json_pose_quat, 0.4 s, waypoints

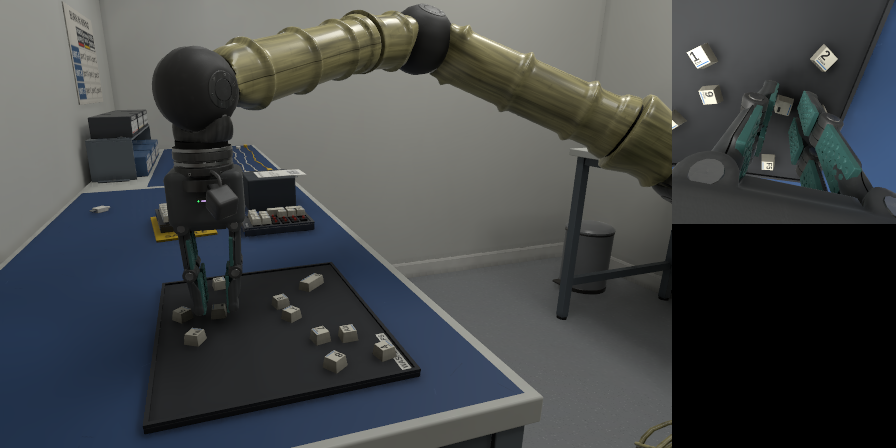R 811 24 899, 0 -1 -100, 98 21 0, 24. Camera 652 521 1129, 3 -96 -28, -100 -3 -1
{"arm": {"position": [0.811, 0.024, 0.899], "rotation": [0.001, 0.628, 0.778, -0.002], "gripper": 0.024}}

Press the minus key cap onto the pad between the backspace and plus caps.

{"arm": {"position": [0.811, 0.023, 0.891]}}
